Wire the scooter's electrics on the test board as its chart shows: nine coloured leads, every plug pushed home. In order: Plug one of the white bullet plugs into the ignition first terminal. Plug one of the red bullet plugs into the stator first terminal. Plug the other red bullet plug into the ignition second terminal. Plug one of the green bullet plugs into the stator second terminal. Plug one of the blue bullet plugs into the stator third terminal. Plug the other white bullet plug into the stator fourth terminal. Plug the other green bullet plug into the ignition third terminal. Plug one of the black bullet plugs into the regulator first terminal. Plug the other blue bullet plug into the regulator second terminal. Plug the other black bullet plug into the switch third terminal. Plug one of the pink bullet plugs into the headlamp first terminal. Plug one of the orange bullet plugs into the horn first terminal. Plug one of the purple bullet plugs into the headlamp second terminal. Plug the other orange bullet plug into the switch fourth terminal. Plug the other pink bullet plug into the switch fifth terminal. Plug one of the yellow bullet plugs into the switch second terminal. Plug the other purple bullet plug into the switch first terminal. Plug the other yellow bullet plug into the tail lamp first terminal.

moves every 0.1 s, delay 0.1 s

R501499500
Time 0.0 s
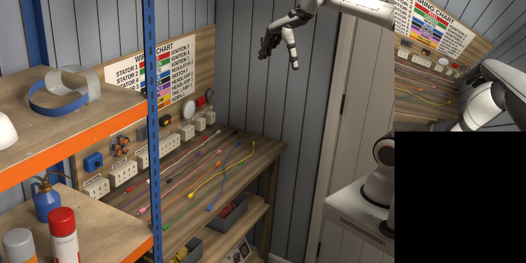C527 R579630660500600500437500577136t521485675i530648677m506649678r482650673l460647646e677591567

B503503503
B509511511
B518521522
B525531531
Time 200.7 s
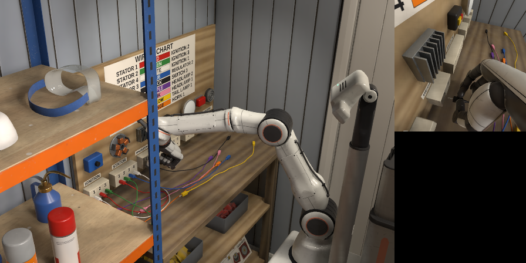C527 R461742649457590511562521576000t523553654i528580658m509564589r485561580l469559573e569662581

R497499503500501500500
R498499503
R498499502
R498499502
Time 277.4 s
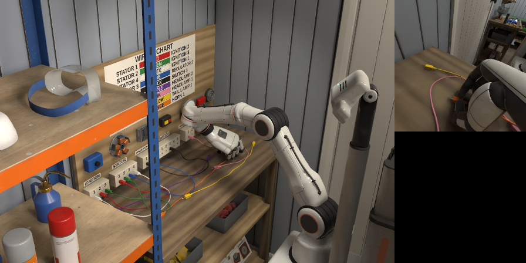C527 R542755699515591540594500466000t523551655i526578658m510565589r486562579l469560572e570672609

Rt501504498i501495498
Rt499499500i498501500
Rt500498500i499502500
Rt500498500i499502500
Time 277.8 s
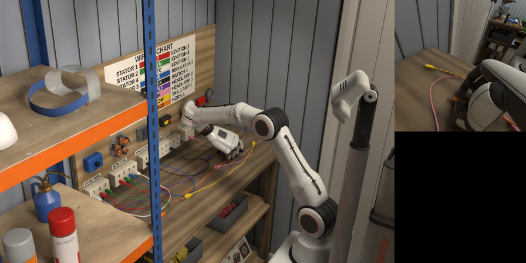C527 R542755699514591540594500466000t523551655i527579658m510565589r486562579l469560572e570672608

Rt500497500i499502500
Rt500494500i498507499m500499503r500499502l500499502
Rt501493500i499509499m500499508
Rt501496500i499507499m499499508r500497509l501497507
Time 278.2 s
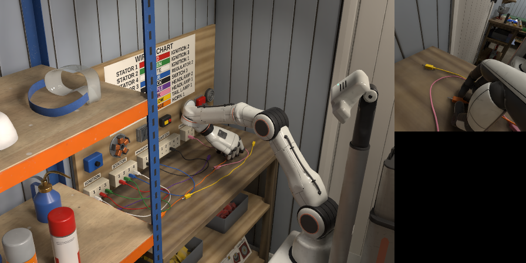C527 R542755699514591540594500466005t523547655i525582658m510564589r486561579l468559572e570672608

Rt501500500i500502499m499500509r500498505l501498504
Rm499499508r500498509l501498508
Ri500499500m500498506r500499507l501499506
Rt500501500m500499505r500499507l501499506
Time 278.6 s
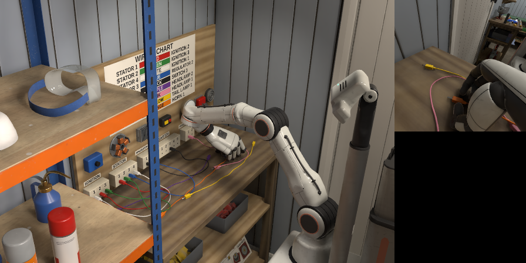C527 R542755699514591540594500466011t524544655i525589656m509563600r486558587l469556579e570672608

Rr500500503
Rr500500501
hold
R500499502
R499499503t500502500i500497500
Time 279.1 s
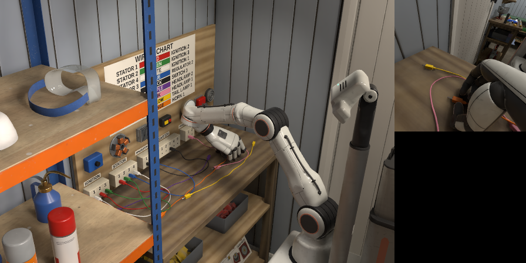C527 R542755699514591540594500466009t524545655i525589657m509562605r486558593l470555584e570672608

Rt500505500i501495500
R500499501i501494500
R501499500i501494500
Rt500502500i500494500
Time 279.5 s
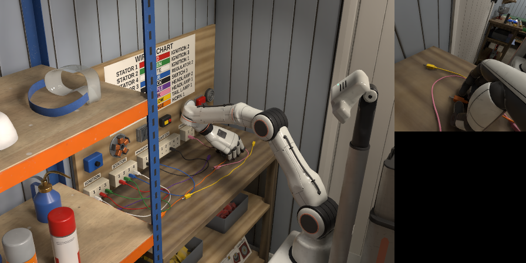C527 R541755700514591540594500466003t524549655i526585657m509562605r486558593l470555584e569673609

Rt500502500i500494500
Rt500503500i501494499
Rt500501499i500497498
Rt500504497i501495496m500500497r500500497l501501497
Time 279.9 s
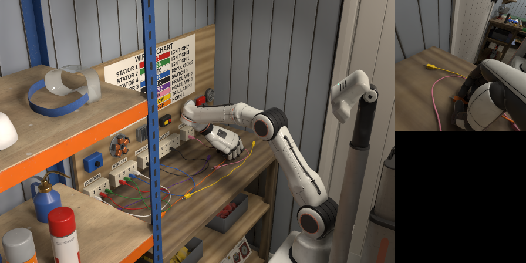C527 R542755700514591540594500466000t524550655i526580658m509562605r486558593l470555584e569673609

Rt501508495i501492494m500500495r500500496l501501496
Rr500500496
Rt501509497i502491496m500500495r500500496l501501496
Rt501509497m500500496r500500496
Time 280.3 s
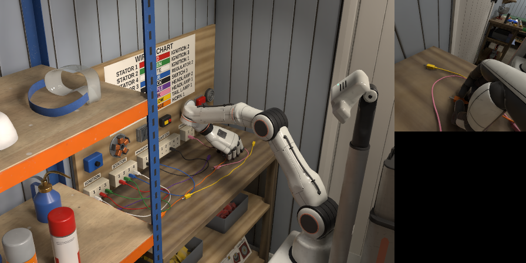C527 R542755700514591540594500466000t524551653i526579656m509562601r486558590l470556581e569673609

Rm500500496r500501496l501501497
Rm500500496r500501496l500501497
R502498500t502511495i502489494m500500496r500501496l500501497
R507494502500498500500t502517492i503483490m500500496r499501496l500501497
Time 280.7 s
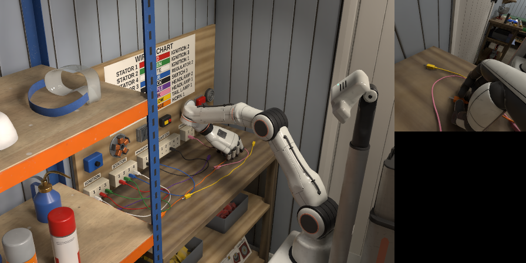C527 R542755700514591540594500466000t524551654i527579657m509562596r486558585l470557577e569673609

R514488504500496500500t503520490i503481488m500501496r499501497l500501497
R521482506500493500500t503521490i504480488r499501497
R526477509500489500500i504479488m500502498r500502498l500501498
R530472514500485501500m500501498
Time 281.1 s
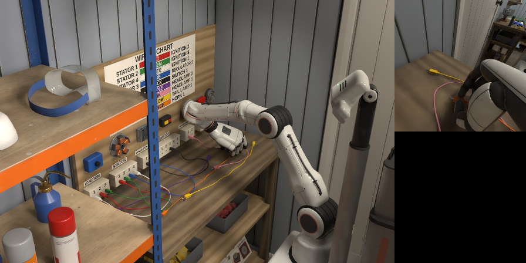C527 R547750702512591541596500472000t524552654i526579657m509563591r486559581l469559573e574669607

R530470517500482501500r500502499
R527469522500480501500
R522471527500478502500
R517472532500477503500
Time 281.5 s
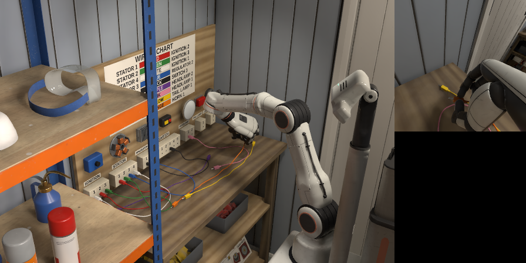C527 R558738711499591542600502498000t524552654i527579658m509564589r486561579l469560572e586660598

R511473536500476503500
R503478539500475503500
R497484542500475504500
R488493541499475505500
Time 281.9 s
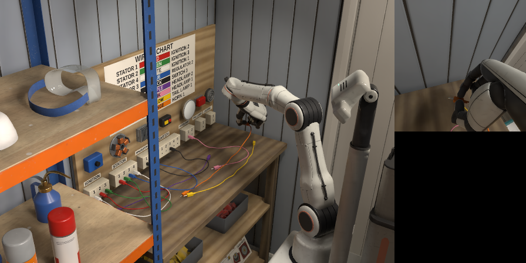C527 R562728726481591536594506535000t524552654i527579658m509564589r486561579l469560572e594657597

R480502540499475506500
R475510536499477506500
R472516531498478505500
R470519526498481505500
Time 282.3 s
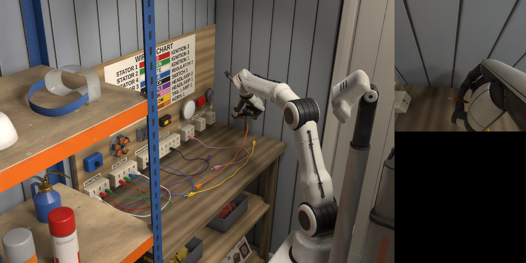C527 R553728742463591522575515565000t524552654i527579658m509564589r486561579l469560572e594662607

R470521523499484505500
R474520519500490503500
R478518515500495502500
R481514511
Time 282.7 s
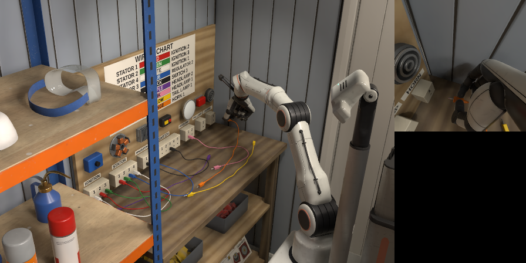C527 R540737752456589508557520580000t524552654i527579658m509564589r486561579l469560572e590671620

R487510509
R492505504
hold
R499499499
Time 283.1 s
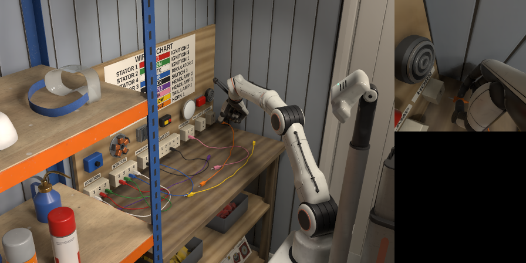C527 R534742756455589508555521581000t524552654i527579658m509564589r486561579l469560572e587676624

hold
hold
hold
Rt504521489i503479486
R499499500501502501500
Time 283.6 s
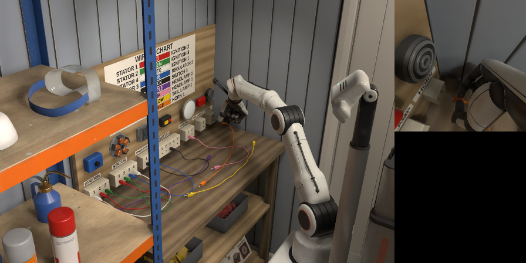C527 R534742756455589508555521581000t524552654i527579658m509564589r486561579l469560572e587676624

R497499501502504502500
R496499501502505502500
R496499501502504502500
R496499502
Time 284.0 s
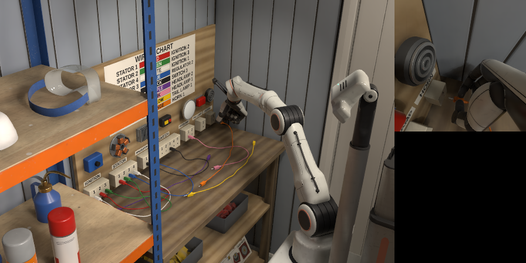C527 R533742757453588512559521578000t524552654i527579658m509564589r486561579l469560572e587676624

R496499502501501501500
R496499502500501500500
R497499501
R497499501
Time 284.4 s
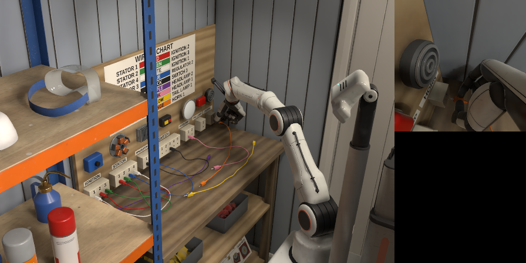C527 R531743758452587514560521577000t524552654i527579658m509564589r486561579l469560572e586677625

R498498501
R498499500
hold
hold
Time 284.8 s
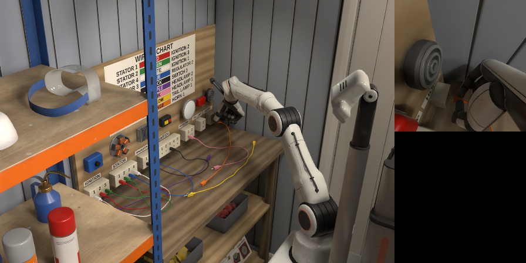C527 R530743759453587514561521577000t524552654i527579658m509564589r486561579l469560572e585678626

hold
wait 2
R499498500
R498498501
R498498500
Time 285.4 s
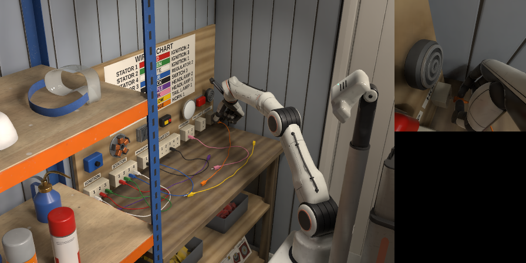C527 R530743759453587514561521577000t524552654i527579658m509564589r486561579l469560572e585678626

hold
Rt506521489
hold
hold
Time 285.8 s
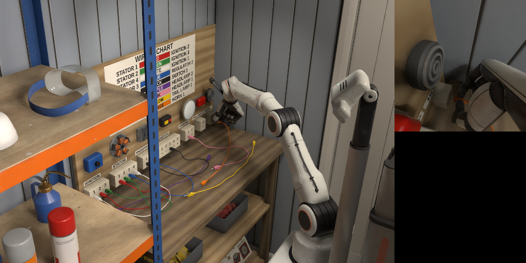C527 R529743759453587514561521577000t524552654i527579658m509564589r486561579l469560572e585679626

hold
hold
hold
R498498501
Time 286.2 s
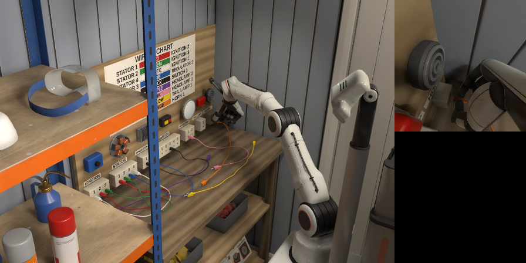C527 R529743759453587514560521577000t525552654i527578657m509564589r486561579l469560572e585678626

R496499502
R495499502
R494498503
R493499504
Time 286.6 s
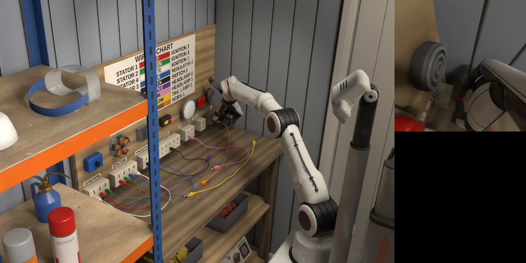C527 R528742760453587514561521577000t524552654i527579657m509564589r486561579l469560572e584680627

R492500504
R492500504t504521489
hold
hold
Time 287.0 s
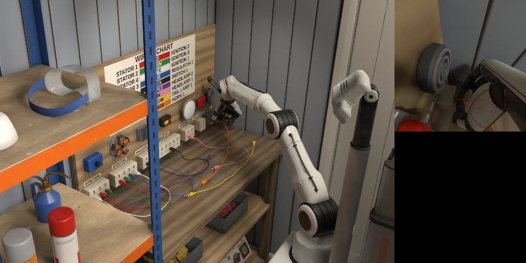C527 R527742761453587514561521577000t522552654i527579657m509564589r486561579l469560572e583682628

hold
R498501500
R500501499
R501500498
R502500497500500500500
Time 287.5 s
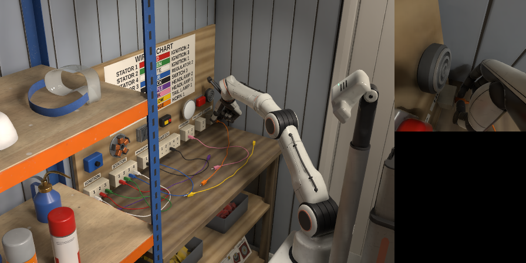C527 R527742761452587514561521577000t522552654i527579657m509564589r486561579l469560572e583681628

hold
hold
hold
hold
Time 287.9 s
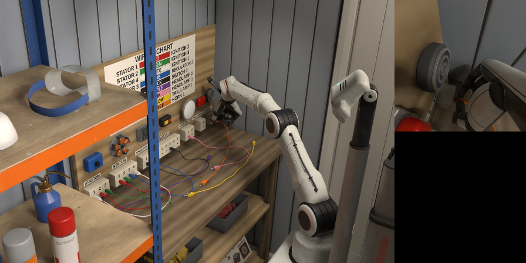C527 R527742760452587514561521577000t523552654i527578657m509564589r486561579l469560572e583680628

hold
Rt502511495i501489494
Rt499500500i500499500
R502500498t500499500i500501500
Rt500498500i500502500
Rt500498500i500503500
